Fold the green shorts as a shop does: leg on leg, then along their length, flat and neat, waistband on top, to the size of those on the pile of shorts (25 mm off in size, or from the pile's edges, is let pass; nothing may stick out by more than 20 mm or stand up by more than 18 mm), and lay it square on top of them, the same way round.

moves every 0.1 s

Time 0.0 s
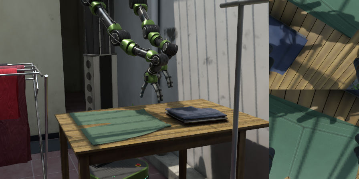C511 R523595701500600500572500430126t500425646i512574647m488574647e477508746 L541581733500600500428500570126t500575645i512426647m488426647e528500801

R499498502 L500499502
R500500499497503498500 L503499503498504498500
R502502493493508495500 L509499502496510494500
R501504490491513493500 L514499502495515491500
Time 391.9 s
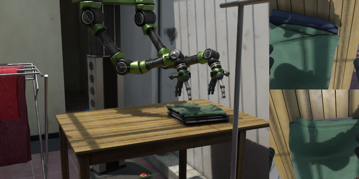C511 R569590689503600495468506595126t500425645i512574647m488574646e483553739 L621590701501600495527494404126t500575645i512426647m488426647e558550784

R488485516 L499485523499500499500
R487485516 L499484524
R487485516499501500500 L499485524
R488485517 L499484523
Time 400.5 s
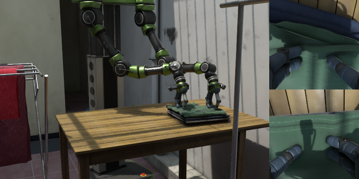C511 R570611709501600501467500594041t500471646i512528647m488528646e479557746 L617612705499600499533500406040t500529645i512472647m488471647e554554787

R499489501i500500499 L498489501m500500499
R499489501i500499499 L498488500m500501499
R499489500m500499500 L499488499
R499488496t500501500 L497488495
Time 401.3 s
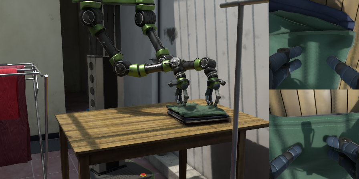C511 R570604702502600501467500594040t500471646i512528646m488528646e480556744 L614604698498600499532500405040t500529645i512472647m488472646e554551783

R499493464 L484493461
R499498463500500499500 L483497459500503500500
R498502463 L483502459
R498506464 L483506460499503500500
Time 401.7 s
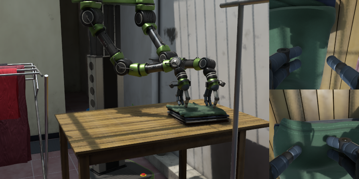C511 R570604689503600501467500594040t500471646i512528646m488528646e482554739 L608604684497600500529500404040t500529645i512472647m488472646e556545774

R498509466 L484508463
R498511475 L488510473499502501500
R499510485500500499500 L492510483
R499510494 L496510493
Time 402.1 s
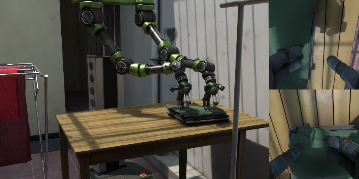C511 R570607681503600501467500594040t500471646i512528646m488528646e483551734 L605608674496600499527500404040t500529645i512472647m488472646e557536765

R499510498 L497509499
R499509500 L498508501
R499509501 L498508502
R499508501 L499507501
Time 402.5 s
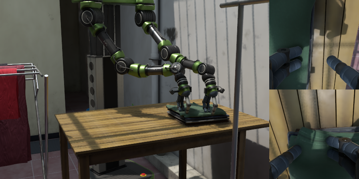C511 R570611681503600501467500594040t500471646i512528646m488528646e483551734 L605611674496600499527500404040t500529645i512472647m488472646e557534764

R499508501 L499506501
R499506500 L499505501
R499506501t500500499 L499504501
L498503501
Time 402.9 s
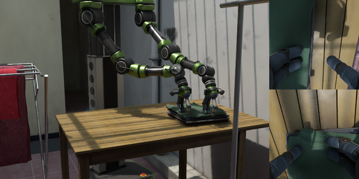C511 R570613681504600501467500594039t500472645i512528646m488528646e483551734 L605613674496600499527500404040t500529645i512472647m488472646e558533763

R499503501 L499502501
R499503500
Ri500500501
Lm500500501
Rt500499501i500500501
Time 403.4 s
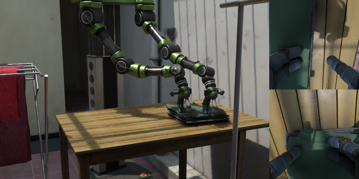C511 R570613681504600502467500594040t500471645i512528647m488528646e484551734 L605613674496600499527500404040t500529645i512472647m488472647e558532762

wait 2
Rm500500501
R499501501 L499498501
R499499501m500499501 L499496501
R499496501 L499494501m500500499
R499493500 L498491502
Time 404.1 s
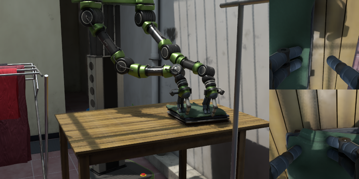C511 R570612681503600502467500594040t500471646i512528647m488528647e484551734 L605613674496600499527500404040t500529645i512472647m488472647e558533763

R499490501t500499500 L498489502
R498487501 L498487502
R498486501t500500499 L499485501
R499485500t500501500 L499484502
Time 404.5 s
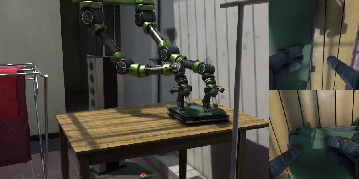C511 R570609681504600501467500594040t500470645i512528647m488527647e483551734 L605609674496600499527500404040t500529645i512472647m488472646e557535764

R502485499i500500499m500500499 L502485503
R506485497 L507485506
R511485496500500501500 L514486509500500499500
R516486494m500501500 L519486513
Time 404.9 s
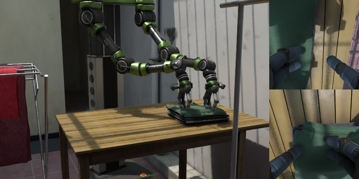C511 R571604680503600501467500594039t500471646i512528646m488527646e485550733 L607604675497600499527500404040t500529645i512472647m488472646e557536766

R520487492 L523488516
R521489491 L525489517500500499500
R520491491499500500500 L524491517
R518492492499500501500 L522492515
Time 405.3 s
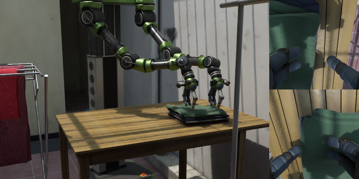C511 R578601677502600501467500594039t500471646i512528646m488528646e493542730 L615601680498600499527499404040t500529645i512472647m488472646e561537768

R514494495 L517493512501500499500
R509495497 L512495509
R504498498
R501498499
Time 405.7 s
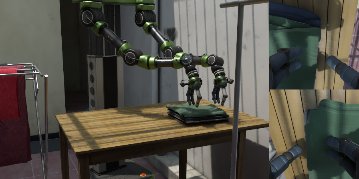C511 R583599675501600501467500594039t500471646i512528646m488528646e497537728 L621599684498600500527500404040t500529645i512472647m488472646e563536769

L499498501
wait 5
L498498501
hold
hold
hold
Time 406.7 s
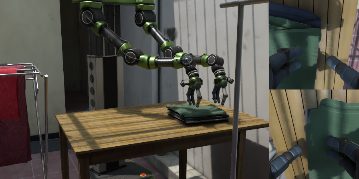C511 R583599675502600501467500594039t500471646i512528646m488528646e498537728 L621599684498600500527500404040t500529645i512472647m488472646e563536769

R499500502 L498500502
R499501504 L499500504
R501502507 L499502507
R502503510 L500503510500499500500
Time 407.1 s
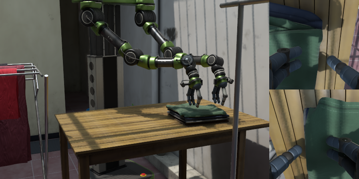C511 R583600676501600501467500594039t500471646i512528646m488528646e498537728 L621600685498600500527500404040t500529645i512472647m488472646e563537770

R503505512500501500500 L500505513
R503507514 L501507515500498500500
R503508515 L501508516
R504509515 L501509515500498500500
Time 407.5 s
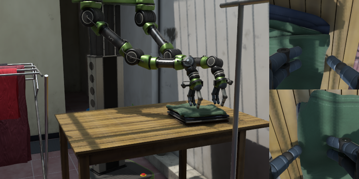C511 R585602681501600501468500595039t500471646i512528646m488528646e499536730 L622602690498600500529500404040t500529645i512472647m488472646e562540773

R503510513500501500500 L501510514
R502511510 L501511511
R501511507 L500512508
R499512504 L499512504
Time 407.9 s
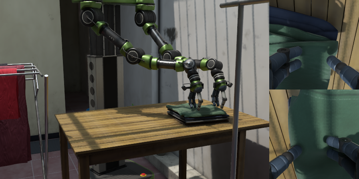C511 R587607684501600501468500595039t500471646i512528646m488528646e500535732 L622606693498600500530500405040t500529645i512472647m488472646e562543776

R498512502 L499511501
R498512501 L499511500
R498510500 L498511500
R498509500 L498510501
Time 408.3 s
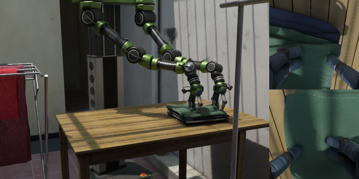C511 R587611684501600501468500595039t500471646i512528646m488528646e501534731 L622611693498600500530500405040t500529645i512472647m488472646e562542776

R498508500 L498509501
R498507501 L499507501
R498506501 L499505501t500499500
R498504501 L498503501
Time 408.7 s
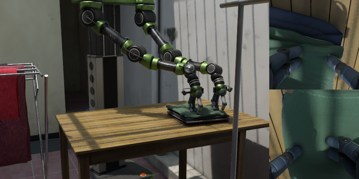C511 R587613684501600501468500595039t500471646i512528646m488528646e503532731 L622613693498600499530500405039t500529645i512472647m488473646e563542775

Rt500499500i500500501 L498502500m500500501
hold
L499502500m500499501
hold
hold
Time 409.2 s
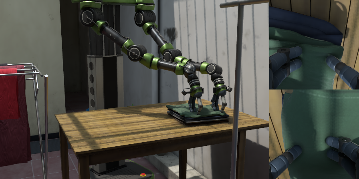C511 R587613684501600501468500595040t500471646i512528646m488528646e503531731 L622613693498600500530500405039t500529645i512472647m488472647e563541775

Ri500501501
hold
Rm500501501
hold
Li500500499
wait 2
L498501501
R498501501 L498500501t500501500
R498500501 L498498501
R497498501t500500499 L499497501i500500501
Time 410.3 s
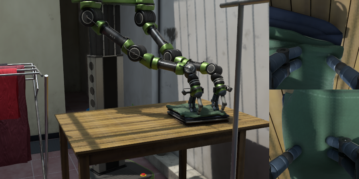C511 R587613684501600501468499595040t500471646i512528647m488528647e503531731 L622613693498600500530500405040t500529645i512472646m488472647e563541775

R497495501 L499494501
R497493501 L498492501m500499500
R498490501 L498489501
R498489501t500500501 L498488501
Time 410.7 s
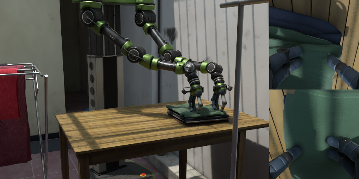C511 R587611684501600501468500595040t500471645i512528647m488528647e502534731 L622611693498600500530500405040t500529645i512472647m488472647e562542776

R498487501m500499500 L499487500t500499500
R498487501i500499499 L499487500m500501500
R498487500 L499487500
R497488501 L498488501
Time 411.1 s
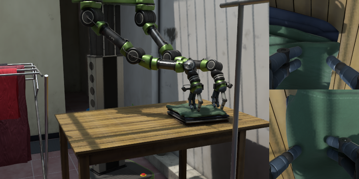C511 R587607684501600501468500595040t500471646i512528647m488528647e500535732 L623607693498600499530500405039t500529645i512472647m488472647e562543776

R497488502 L497489503
R494489505 L495489505
R490489512 L489489512499500500500
R483490521 L483489521
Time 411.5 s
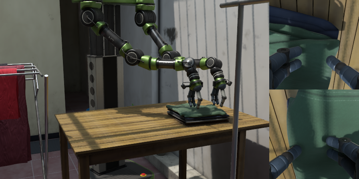C511 R585604686501600501468500595040t500471646i512527646m488528647e498538733 L621603695498600499530500405039t500529645i512472647m488472647e560545778

R476490531 L476490531499500499500
R471491538 L471491537499500499500
R469492541 L468493541
R468495541 L468495541499501500500
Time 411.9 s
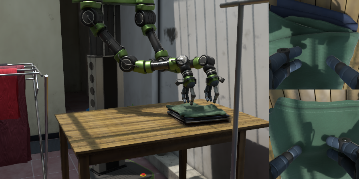C511 R577601697502600500468500595040t500471646i512527646m488528647e488550740 L613600706499600497530498405039t500529645i512472647m488472647e551556789

R468499541 L468498542499501500500
R467502542 L468502542499501500500
R467505544 L467505543499500500500
R467506544 L466507543499500499500
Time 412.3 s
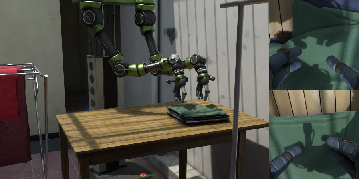C511 R567601712502600500468500595040t500471646i512527646m488528647e477558748 L603601720500600496529496404039t500529645i512472647m488472647e541564802

R471508539 L470508538
R476510531 L475509531499501500500
R484511520 L484510519
R491511510 L491511510
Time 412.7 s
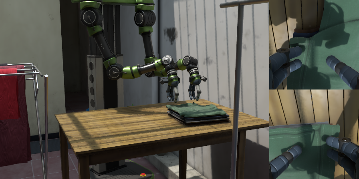C511 R559603723502600500468500595040t500471646i512527646m488528647e468563753 L594603731500600494529495404039t500529645i512472647m488472647e531568813

R497510503 L497511503
R499511501 L499511501
R499511500 L499510500
R499511501 L499510501
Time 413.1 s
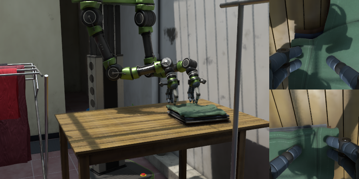C511 R558608724501600501468500595040t500471646i512527646m488528647e467563753 L593608732500600495528495404039t500529645i512472647m488472647e530569815

R498511500 L499510500
R499511500 L499510501
R499510500 L499509500
R499508500 L499508500
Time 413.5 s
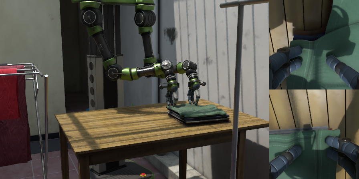C511 R558612724501600501468500595040t500471646i512527646m488528647e466563753 L593611733500600494528495404039t500529645i512472647m488472647e530569815

R499507500 L499507500
R499506500 L498506501
R499504500m500500499 L499504501
R499504500 L499503500
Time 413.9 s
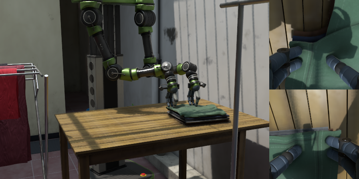C511 R558614724501600501468500595040t500471646i512527646m488528647e466563753 L593613733500600494528495404039t500529645i512472647m488473647e530569815

L499503500m500499500
Ri500501501
Lt500501500
Rm500500501
Lm500499501
hold
Ri500501501
Lm500498501
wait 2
L499502501i500500499
Rm500499501 L500502501
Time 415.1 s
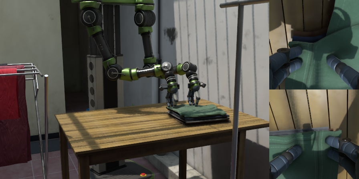C511 R558614724501600501468499595040t500471646i512528647m488528646e466563753 L593613733500600495528495404039t500529645i512472646m488473646e530569815

L501501503t500500501m500498502
L501501504
Rt500501499 L502501505
L502501505t500499500i500499501m500497501
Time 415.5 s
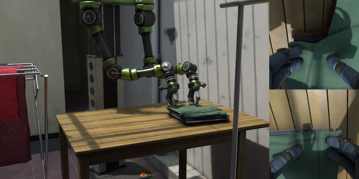C511 R558614724502600501468499595039t500472645i512528647m488528647e466563753 L594613733500600494528495404039t500530646i512473646m488474647e530569815

Rm500499500 L502501504m500496501
L501501504t500499499m500495501
R499501501 L501499503
R499498501 L500496502
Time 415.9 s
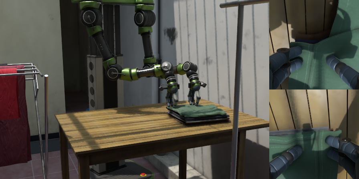C511 R558614724501600501468499595039t500472645i512528647m488528647e466563753 L594613734500600494528495404039t500529645i512472647m488473647e530569816

R499493501t500499501 L500492501m500495501
R499488500 L499487501
R499482500 L499483501m500498500
R498480500 L499481501m500501499
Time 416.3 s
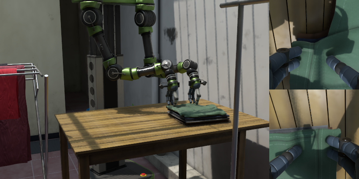C511 R558610724501600501468500595040t500471646i512529647m488527647e466563753 L595609735500600494528495404041t500529645i512472647m488469648e530569816

R498479501 L499481500m500503499
R498482501i500499500 L499482500i500501500
R499485501 L499486500
R499490500m500501500 L499490500
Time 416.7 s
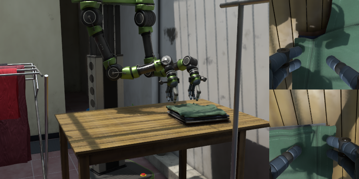C511 R558604724501600501468500595040t500471646i512528647m488527647e467563753 L595604735500600494528495404039t500529645i512472647m488472647e530568815

R499494500 L499494500
R499497500
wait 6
L499500500
hold
hold
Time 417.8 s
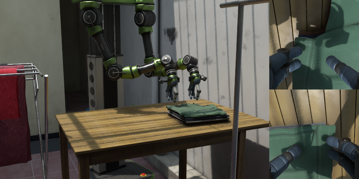C511 R558603724501600501468500595040t500471646i512528647m488528647e467563753 L595603734500600494528495404039t500529645i512472647m488472647e531568814

hold
R499499500t500497500i500504500m500503500 L499498500t500505500i500496500m500496500
R499498499t500488500i500512500m500512500 L500497499t500513500i500487500m500488500
R499496498t500480500i500520500m500520500 L502496499t500520500i500479500m500480500
R499494497t500475500i500525500m500525500 L503495498500500499500t500525500i500475500m500475500
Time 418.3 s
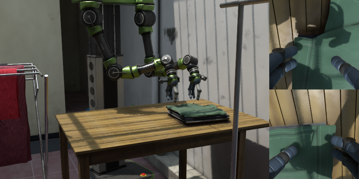C511 R558602724501600501468500595061t500460646i512538648m488538647e467563753 L595602734500600494528495404062t500540646i512461647m488461647e531568814

R499493496499500499500t500474499i500527499m500526499 L505493498t500526500i500475500m500474500
R499491495t500474499i500527499m500526499 L506491498t500526500i500473499m500473499
R498490494t500483500i500518499m500516500 L508489498t500516500i500481499
R498488493499500500500t500490500i500510499m500511499 L509489497t500510499
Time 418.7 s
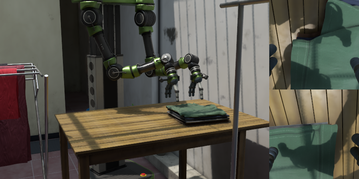C511 R558600722502600500468501595125t500428646i512571647m488570647e468563752 L597600733501600494528495404126t500572646i512429647m488428647e533568812

R499487492 L511487496
R499487491499501500500m500502500 L512487496499500499500t500502500
R499486491499501500500 L512485496
R499485490498501499500 L513485495
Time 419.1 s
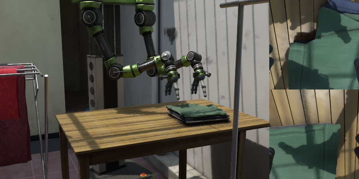C511 R558596719502600499469502595126t500425646i512574646m488574647e469562752 L602596732501600494528494404126t500576645i512426646m488426646e536567810

R499484490 L513484495
R499484490498500500500 L514483495
R499484490 L514483495500501499500
R499483490498500500500 L514483495499501499500
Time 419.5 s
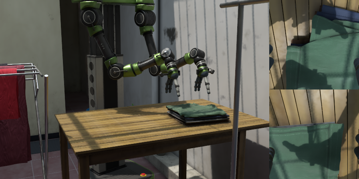C511 R558591716502600497469504595126t500425646i512574646m488574647e470562751 L607590730501600494528493404126t500576646i512426646m488426646e541565806

R499483489 L514483495
R499483490 L514483495
R499484490499500499500 L513483495
R499484491498500499500 L513484494
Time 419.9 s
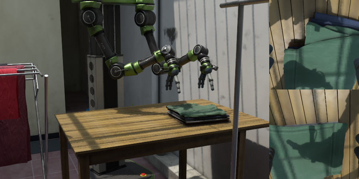C511 R558585712503600495469505595126t500425646i512574646m488574647e472561749 L612585728502600493527492404126t500576646i512426646m488426646e546563803

R498485490 L513485495500500499500
R498485491498501500500 L512485495
R498486491 L511486496
R499487492 L510486496499500499500
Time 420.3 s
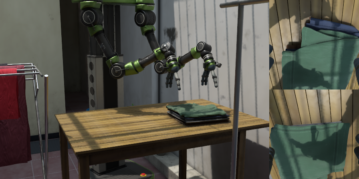C511 R558580709503600493470507595126t500425646i512574646m488574647e474560748 L617580726502600493527492404126t500576646i512426646m488426646e550560799

R499489493499500500500 L509488497
R499490494 L508489497
R499491495 L506491498
R499492496 L505492498
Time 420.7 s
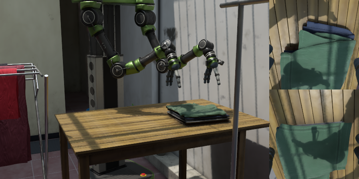C511 R558577706503600493470508595126t500425646i512574646m488574647e475559747 L620577725503600492527491404126t500576646i512426646m488426646e553559797

R499494497 L503494498
R498496498499500499500 L502496499
hold
hold
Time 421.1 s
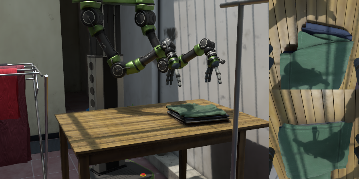C511 R558575705503600492470509595126t500425646i512574646m488574647e475559747 L621576725503600492527491404126t500576646i512426646m488426646e555558797

hold
R498498501 L498497502
R496497503 L498496504499501499500
R494494506499500500500 L498494507
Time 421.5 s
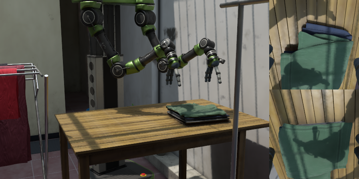C511 R557575706504600492470509595126t500425646i512574646m488574647e475559747 L621575725503600491526491404126t500576646i512426646m488426646e554558797

R491492509498500499500 L498492511498501499500
R489489512497500499500 L498489515498500499500
R487487515497500499500 L498486518497501499500
R485485517497500499500 L497485520497501498500
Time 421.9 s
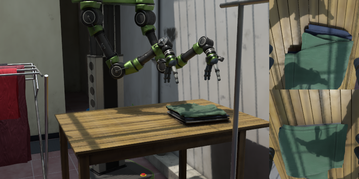C511 R554571710505599488470512595126t500425646i512574646m488574647e473560749 L621571730504599489526488404126t500576646i512426646m488426646e554559799

R484484518497500498500 L497484522496501498500
R483484519496500498500 L497484524496501498500
R482483519496500499500 L497482524496501499500
R482483519496500499500 L498482524496501499500
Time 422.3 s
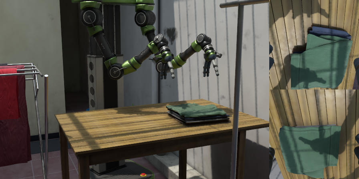C511 R549566716507598484470517594126t500425646i512574646m488574647e470562752 L621566738506598484524482405126t500576646i512426646m488426646e552561804

R482483519496500499500 L498483523497501499500
R484484518496500498500 L498484522497501498500
R485485516 L497485521497501498500
R487488514498500499500 L497487518
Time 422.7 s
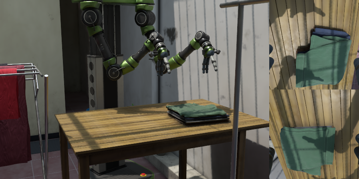C511 R544561722508598480471522593126t500425646i512574646m488574647e467563755 L620561745508598479523478405126t500576646i512426646m488426646e552562807

R488489512498500499500 L497489515498500499500
R491492509 L498491511498500499500
R493494506498501500500 L498494508
hold
